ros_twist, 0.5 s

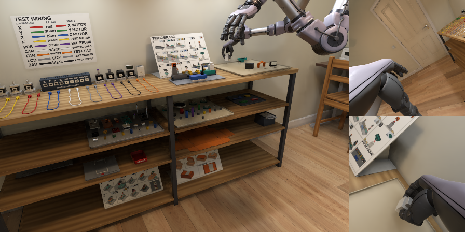R 481 -564 926, 0 -1 -100, 87 -50 0, 24, tips 15 27 124, 22 66 125, 5 66 125, -11 40 58, -27 37 54. L 472 334 1141, 12 23 -97, -62 -74 -25, 96, tips 15 12 123, 26 -105 124, 5 -106 125, -16 -106 122, -40 -102 103. Base. Camera 511 1320 1236, 20 -90 -39, -98 -20 -5

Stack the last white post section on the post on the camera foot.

right_twist: {linear: {x: 0.072, y: 0.203, z: 0.042}, angular: {x: -0.01, y: 0.01, z: 0.71}}
right_gripper: {position: 0.009}
right_thumb: {thumb_x: 0.000, thumb_y: 0.000, thumb_z: 0.000}
right_index: {index_x: 0.000, index_y: 0.000, index_z: 0.000}
right_middle: {middle_x: 0.000, middle_y: 0.000, middle_z: 0.000}
right_ring: {ring_x: 0.000, ring_y: 0.002, ring_z: -0.003}
right_little: {little_x: 0.000, little_y: 0.002, little_z: -0.002}
left_twist: {linear: {x: 0.000, y: 0.000, z: 0.000}, angular: {x: 0.00, y: 0.00, z: 0.00}}
left_gripper: {position: 0.096}
left_thumb: {thumb_x: 0.000, thumb_y: 0.000, thumb_z: 0.000}
left_index: {index_x: 0.000, index_y: 0.000, index_z: 0.000}
left_middle: {middle_x: 0.000, middle_y: 0.000, middle_z: 0.000}
left_ring: {ring_x: 0.000, ring_y: 0.000, ring_z: 0.000}
left_little: {little_x: 0.000, little_y: 0.000, little_z: 0.000}
cmd_vel: {linear: {x: 0.000, y: 0.000}, angular: {z: 0.000}}
